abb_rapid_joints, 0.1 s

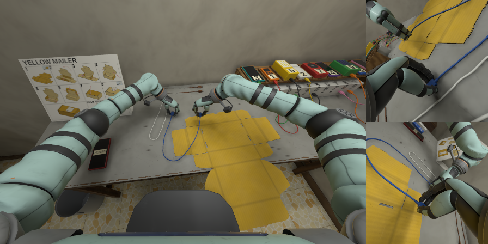R joints 66 49 -60 92 110 -65 -12, 507 -85 74, 0 0 -100, 20 98 0, 8, tips 13 28 104, 21 47 106, 6 49 105. L joints 69 25 -53 49 124 -86 -50, 564 57 13, 0 0 -100, 18 98 0, 14, tips 13 -24 106, 20 -51 106, 5 -50 106. Torso joints 267. Base. Head 0 48. Camera 123 0 535, 59 0 -81, 0 -100 0
T_ROB_R: MoveAbsJ [65.8,48.7,-60.4,91.9,110.2,-65.3,-12.4], vmax, fine, tool0;
T_ROB_R: g_MoveTo 7.7;
T_ROB_R: Set_thumb [12.7,28.0,104.3];
T_ROB_R: Set_index [21.1,47.4,105.9];
T_ROB_R: Set_middle [5.7,49.2,104.9];
T_ROB_L: MoveAbsJ [68.5,24.5,-52.9,48.6,123.6,-86.5,-50.3], vmax, fine, tool0;
T_ROB_L: g_MoveTo 14.4;
T_ROB_L: Set_thumb [13.0,-23.5,105.5];
T_ROB_L: Set_index [20.2,-50.8,105.7];
T_ROB_L: Set_middle [5.4,-50.2,106.2];
Set_torso [267.4];
Set_base [0.0,0.0,0.0];
Set_head [-0.1,48.1];

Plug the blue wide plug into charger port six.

T_ROB_R: MoveAbsJ [65.9,48.6,-60.4,91.9,110.2,-65.4,-12.5], vmax, fine, tool0;
T_ROB_R: g_MoveTo 0.0;
T_ROB_R: Set_thumb [15.8,45.8,97.6];
T_ROB_R: Set_index [18.4,37.4,102.0];
T_ROB_R: Set_middle [4.9,41.5,101.2];
T_ROB_L: MoveAbsJ [68.4,24.4,-52.9,48.3,123.6,-86.4,-50.6], vmax, fine, tool0;
T_ROB_L: g_MoveTo 0.2;
T_ROB_L: Set_thumb [13.0,-34.5,102.5];
T_ROB_L: Set_index [20.0,-47.8,105.4];
T_ROB_L: Set_middle [5.4,-46.2,104.1];
Set_base [0.2,0.1,0.0];
